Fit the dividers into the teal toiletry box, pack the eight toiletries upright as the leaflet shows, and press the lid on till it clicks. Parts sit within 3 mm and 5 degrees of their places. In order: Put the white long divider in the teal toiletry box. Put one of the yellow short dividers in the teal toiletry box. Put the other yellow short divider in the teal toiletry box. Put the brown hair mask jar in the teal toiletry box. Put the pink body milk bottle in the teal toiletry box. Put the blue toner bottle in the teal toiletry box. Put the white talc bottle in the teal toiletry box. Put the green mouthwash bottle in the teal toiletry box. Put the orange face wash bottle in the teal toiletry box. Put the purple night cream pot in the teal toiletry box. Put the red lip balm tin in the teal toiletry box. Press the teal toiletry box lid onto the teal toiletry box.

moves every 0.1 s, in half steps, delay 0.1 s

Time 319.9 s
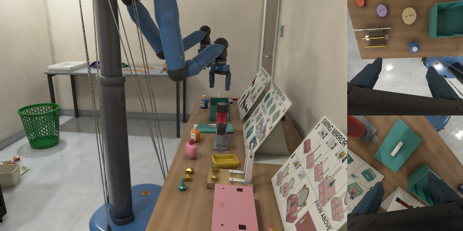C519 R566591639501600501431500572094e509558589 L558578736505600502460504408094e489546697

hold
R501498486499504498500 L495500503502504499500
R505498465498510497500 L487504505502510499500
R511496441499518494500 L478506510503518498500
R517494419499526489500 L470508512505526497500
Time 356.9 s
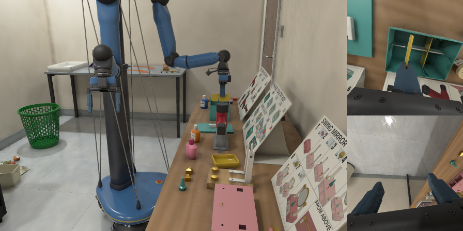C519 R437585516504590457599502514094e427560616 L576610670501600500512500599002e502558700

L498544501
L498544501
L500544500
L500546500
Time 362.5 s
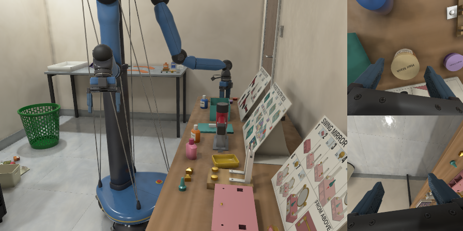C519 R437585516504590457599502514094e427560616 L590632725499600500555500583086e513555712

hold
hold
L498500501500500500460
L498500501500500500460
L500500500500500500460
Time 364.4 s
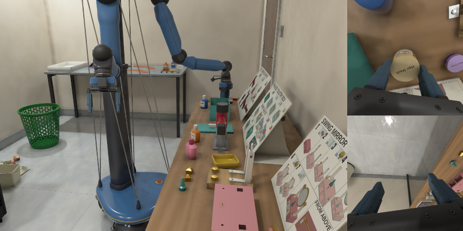C519 R437585516504590457599502514094e427560616 L590633725500600500555500583058e513555712

L498438492500496500500
L495424482500492500500
L490418466501486497500
L488418450501482497500
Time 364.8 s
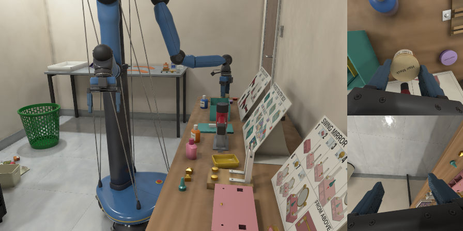C519 R437585516504590457599502514094e427560616 L589618723501600500551499586058e509557710

L484424435499478498500
L484434426499476498500
L482452416500476500500
L480466408499476503500
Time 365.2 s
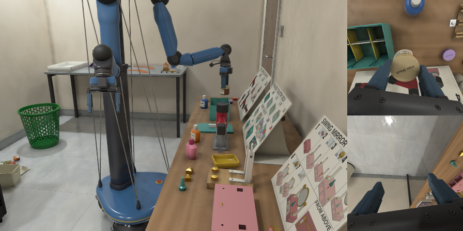C519 R437585516504590457599502514094e427560616 L586604710503600501538498592058e505558708

L479480402497476504500
L481490401497476504500
L481504410497478504500
L485518424497482502500
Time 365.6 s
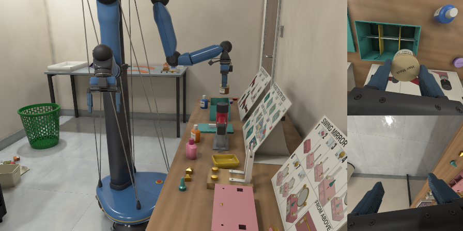C519 R437585516504590457599502514094e427560616 L582599690501600501521499598058e505558703

L491532452498488501500
L495536480
L499522494
hold
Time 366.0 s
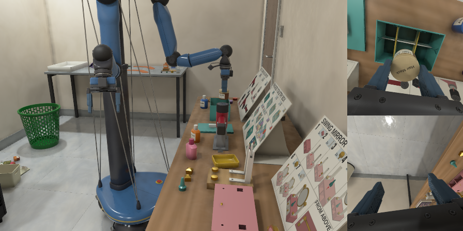C519 R437585516504590457599502514094e427560616 L579606678499600500511500599058e504558701

L500500500
hold
L500502500
L500516500
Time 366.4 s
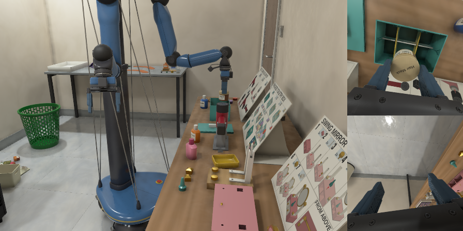C519 R437585516504590457599502514094e427560616 L579606678500600500511500599058e504558701

L502532499
L500542500
L500542500
L500544500
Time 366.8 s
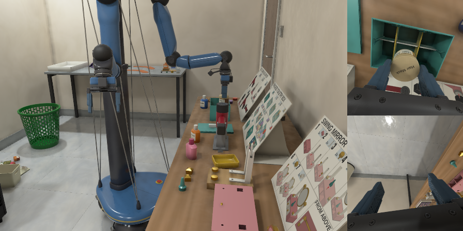C519 R437585516504590457599502514094e427560616 L580614678499600500511500599058e504558701

L500544500
L500544500
L500544500
L500540500
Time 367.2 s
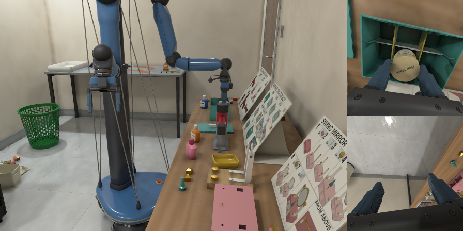C519 R437585516504590457599502514094e427560616 L580624678499600500511500599058e504558701

L498536501
L498528501
L500520500
L500508500
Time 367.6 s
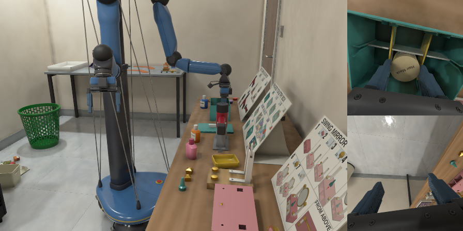C519 R437585516504590457599502514094e427560616 L580631678500600500511500599058e505558701

hold
hold
hold
L500500500500500500510
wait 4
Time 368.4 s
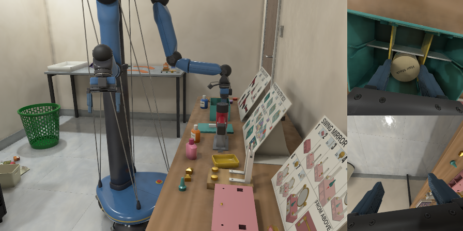C519 R437585516504590457599502514094e427560616 L580632678500600500511500599058e505558701

hold
hold
hold
L498478501
L498456501
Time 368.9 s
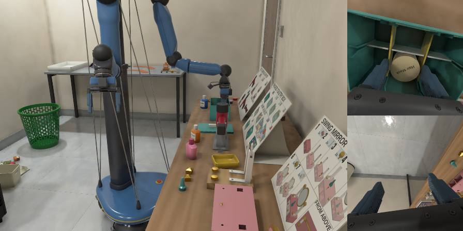C519 R437585516504590457599502514094e427560616 L580632678500600500511500599068e505558701

L500442500
L499436498500500500482
L496430493498498501500
L488432484498494501500
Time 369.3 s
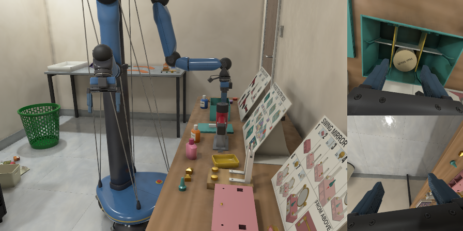C519 R437585516504590457599502514094e427560616 L579620678500600500511500599068e503558702

L470452455496486497500
L449474425494478494500
L437490412494476494500
L436498410493474495500
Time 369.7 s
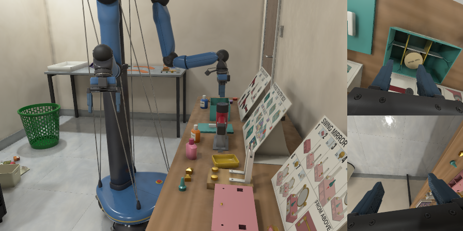C519 R437585516504590457599502514094e427560616 L571609666503600497499503600050e496559702

L436502407491472496500
L436506407492472498500
L436508407494474501500
L437506409495474503500
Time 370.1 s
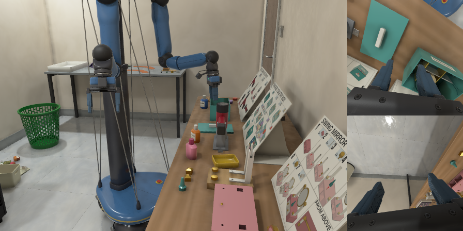C519 R437585516504590457599502514094e427560616 L559609648507600493481508598050e492559701

L440506414497476502500
L444506421497478504500
L455504436497480504500
L466502452497486504500
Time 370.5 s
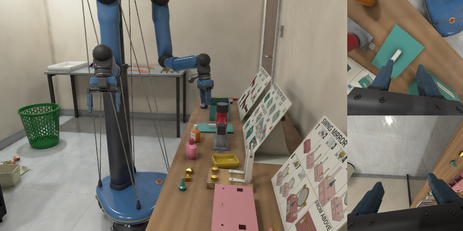C519 R437585516504590457599502514094e427560616 L545611628507600493462509592050e493559696

L483502473497494502500
L495500491498498501500
hold
hold
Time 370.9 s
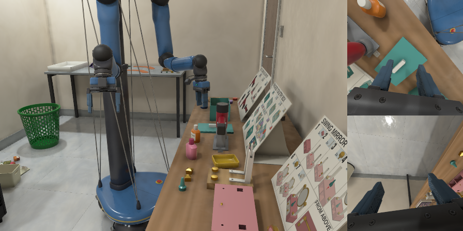C519 R437585516504590457599502514094e427560616 L542611623506599492457510590050e494559694

B500499499
B503494496
L500500500 B509483490
B515470483
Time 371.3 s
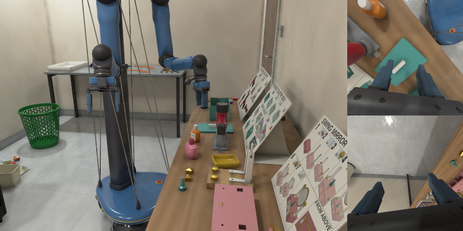C519 R436584516504590457599502514094e427560615 L541611622506599492458510590050e494559693

B519460477
B523452473
B526447470
B526445468
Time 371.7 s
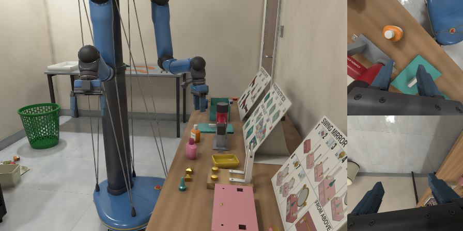C519 R424584498501590456600502507094e421560598 L536611597505599491464510593050e493559671

B525447469
B523451472
B520459475
B516468480
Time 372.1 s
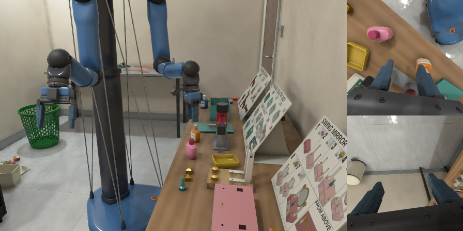C519 R404585474497590457600502498094e410560574 L524611562505600491472510596050e489559641

B510479487
B504490495
hold
hold
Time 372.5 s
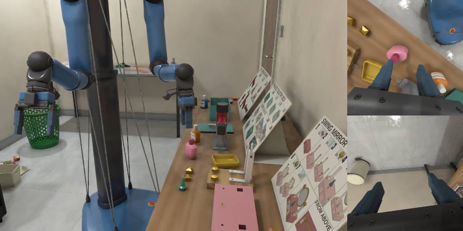C519 R394585464496590457600502494094e405560564 L518611547505600492476509597050e486559628

hold
hold
hold
hold
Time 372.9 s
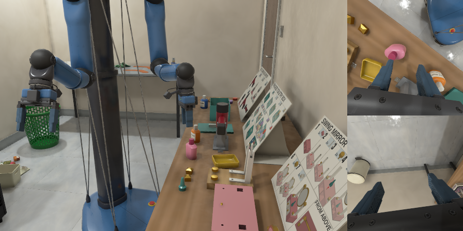C519 R394584466495590457600502494094e405560565 L519611549504599491476510597050e486559628

hold
hold
hold
L508490489504496503500
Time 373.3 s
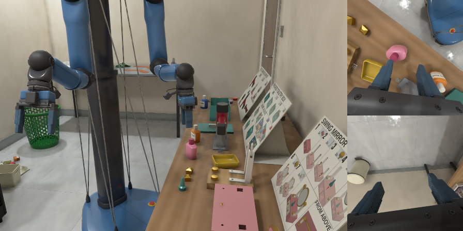C519 R394585465496590457600502494094e405560565 L518611548504600491476510597050e486559628

L514486472507494505500
L519494457510490506500
L521506456513490507500
L514520472509494504500
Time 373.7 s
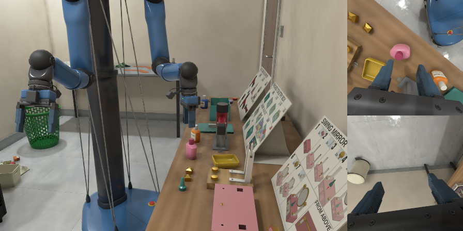C519 R394585465496590457600502494094e405560565 L521610543502600496472505596050e490557619

L504532491
L499522503
hold
hold
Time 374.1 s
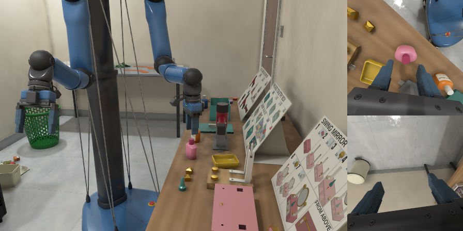C519 R394585465495590457600502494094e405560565 L523615540500600500469500595050e492554613

L499500498
L499502498500498500500
L499512498500492500500
L497522499500488500500
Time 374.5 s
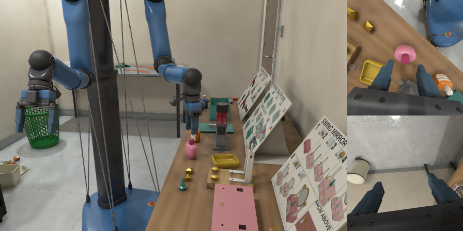C519 R394585465496590457600502494094e405560565 L523615540500600500468500595050e492555614

L497534502500488500500
L497544502500490500500
L498540501
L500528500
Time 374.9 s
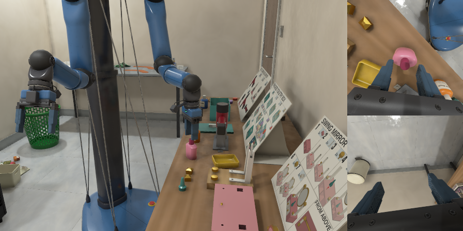C519 R394585465496590457600502494094e405560565 L522622540500600500460500592050e492554613

L500514500
hold
hold
L500500500500500500460
L500500500500500500460
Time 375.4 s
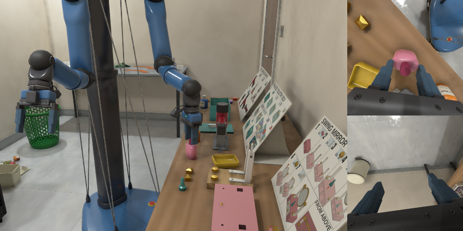C519 R394585465496590457600502494094e405560565 L522626540500600500460500592050e492554613

L500498500500500500460
hold
L500500500500500500460
L500500500500500500467
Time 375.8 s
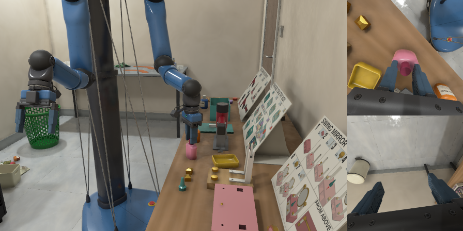C519 R394585465496590457600502494094e405560565 L522626540500600500460500592026e492554613

hold
hold
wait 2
L500478500
L500456504
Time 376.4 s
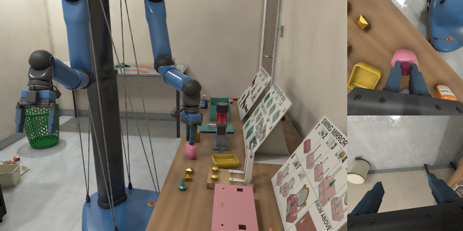C519 R394585465496590457600502494094e405560565 L522624540500600500460500592021e492554613

L507440521496502497500
L516432541495506496500
L523436565493508492500
L530446582492510491500
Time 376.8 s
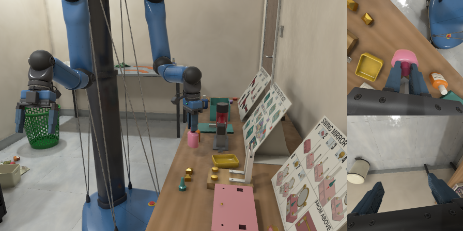C519 R394585465496590457600502494094e405560565 L525612546502600497463504593021e491556619

L533452592494512490500
L533456596494512490500
L533462599496512489500
L533466599497510490500
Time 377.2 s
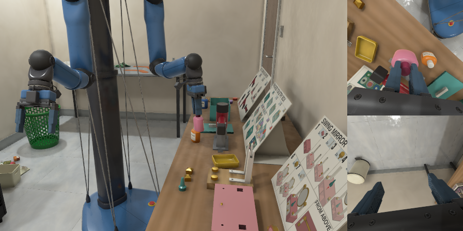C519 R394585465496590457600502494094e405560565 L531602566509599490471512595021e484560635

L531470600500510491500
L528478603503512494500
L529484605504512495500
L532486606504510495500
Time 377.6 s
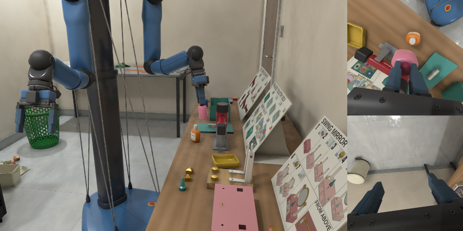C519 R394585465496590457600502494094e405560565 L538596588513598489480513597021e475560647

L537488606507510496500
L540490604510510497500
L543492602509510500500
L543492602509512500500
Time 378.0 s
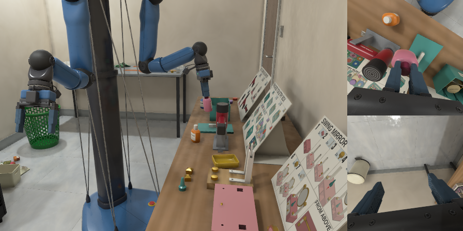C519 R394585465496590457600502494094e405560565 L546593611515599492488510599021e468559648

L543494604509512500500
L541496605510510501500
L537496606510510501500
L531498609508510502500
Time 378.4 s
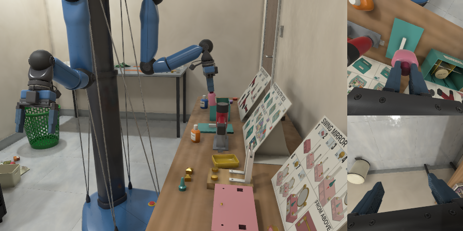C519 R394585465496590457600502494094e405560565 L555592633513599496497504600021e471559643

L529500608506510503500
L529500608507510505500
L529500608506510506500
L529504608505510509500
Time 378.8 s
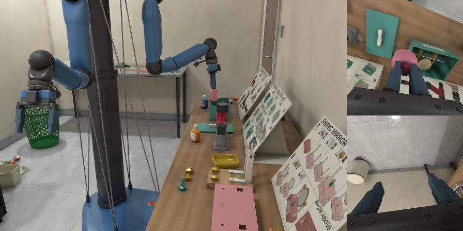C519 R394585465496590457600502494094e405560565 L561592657510599499504500600021e479560642

L523508602504510511500
L519514590502510512500
L513524559500506509500
L504532528501502506500
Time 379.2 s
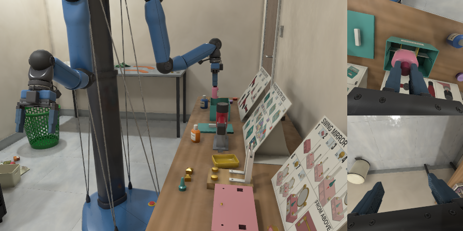C519 R394584465496590457600502494094e405560565 L566596678501600500512500599021e494559648

L500522509
hold
L500500500
hold
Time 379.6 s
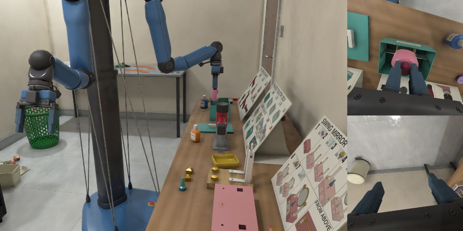C519 R394585465496590457600502494094e405560565 L566599679500600501512499599021e494559648

L501502502
L498514505497500499500
L498530508
L496540505
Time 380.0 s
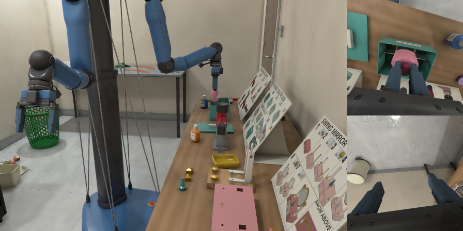C519 R394585465496590457600502494094e405560565 L566601680500600499512501599021e494559648

L498544501
L500544500
L500544500
L500546500
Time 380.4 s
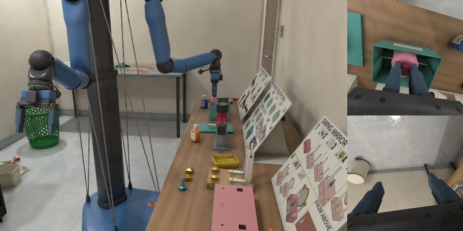C519 R394585465496590457600502494094e405560565 L565611680500600499512501599021e493559648

L500546500
L500542500
L500538500
L500528500
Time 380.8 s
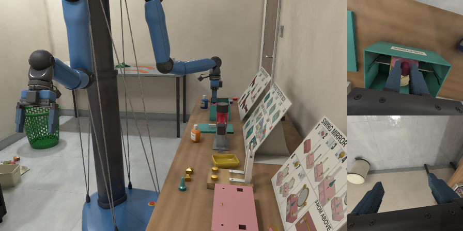C519 R394585465496590457600502494094e405560565 L565621680500600499512501599021e492559647

L500520500
hold
hold
hold
L500502500500502500510
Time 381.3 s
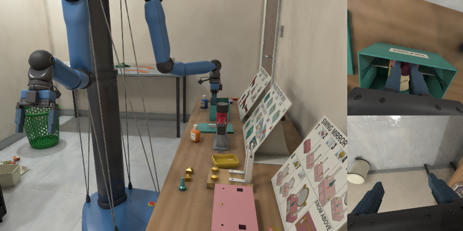C519 R394585465496590457600502494094e405560565 L565625680500600500512500599021e493559648

L500502500500502500507
hold
hold
hold
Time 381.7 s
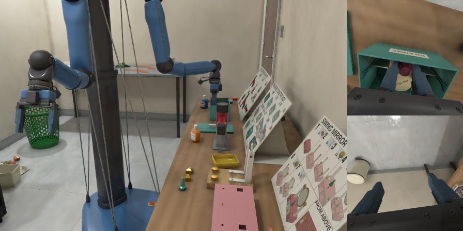C519 R394585465496590457600502494094e405560565 L565625680500600500513500599030e492559647

hold
hold
hold
L500480500
L500458500500500500522
